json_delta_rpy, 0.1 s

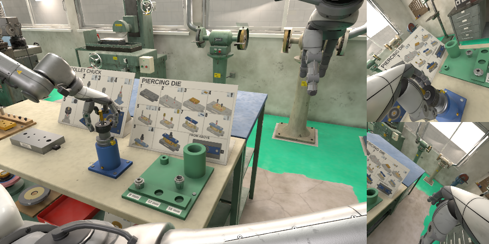R 544 -442 1250, 0 0 -100, 100 0 0, 104, tips 9 -10 133, 25 112 135, 7 113 135, -11 113 131. L 562 154 1027, -1 1 -100, -84 54 2, 56, tips 13 -14 134, 26 -87 136, 7 -87 135, -10 -43 71. Base. Camera -2 -413 1400, 81 38 -44, 41 -91 -3

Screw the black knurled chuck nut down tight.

{"right": {"position": {"x": 0.3, "y": 0.9, "z": 0.2}}, "left": {"position": {"x": -0.1, "y": 0.3, "z": -0.5}, "rotation": {"roll": -0.3, "pitch": 0.0, "yaw": 12.0}}}
